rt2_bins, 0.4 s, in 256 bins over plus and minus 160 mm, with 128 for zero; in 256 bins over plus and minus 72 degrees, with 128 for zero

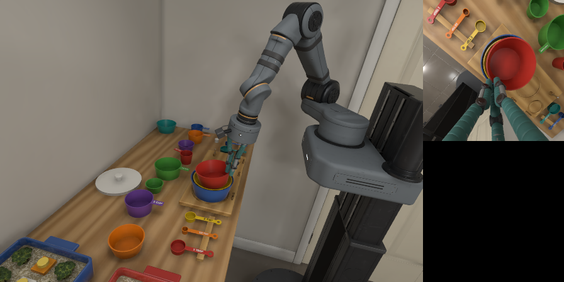R 386 81 134, 13 -2 -99, 99 -7 13, 6. Base. Camera 315 812 608, 18 -88 -45, -97 -24 9

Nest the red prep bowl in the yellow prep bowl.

0 129 128 105 128 128 128 255 128 128 128
